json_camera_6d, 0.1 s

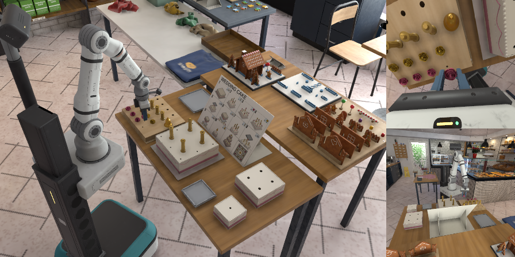R -257 -66 1917, 0 75 67, 32 63 -71, 29. Base. Camera 1330, 1 -75 -66
{"arm": {"position": [-0.257, -0.066, 1.917], "rotation": [0.946, -0.212, 0.244, 0.323, 0.631, -0.705], "gripper": 0.029}, "base": [0.000, 0.000, 0.000]}

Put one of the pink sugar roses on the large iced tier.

{"arm": {"position": [-0.219, -0.075, 1.884], "rotation": [0.946, -0.216, 0.240, 0.323, 0.623, -0.713], "gripper": 0.022}, "base": [0.000, 0.000, 0.000]}
